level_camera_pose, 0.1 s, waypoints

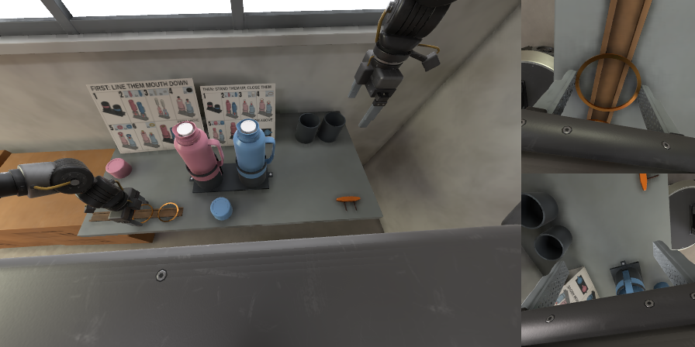R 274 331 402, 0 100 0, -1 0 -100, 110. L -471 676 204, 0 100 0, -6 0 100, 79. Base. Camera 693, 0 87 49, 100 0 0
R568583350500600500499500400110 L382669301500600500494500600079 B500500500

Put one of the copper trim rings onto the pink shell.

R568583351499600500499500400110 L382664301500600500494500600069
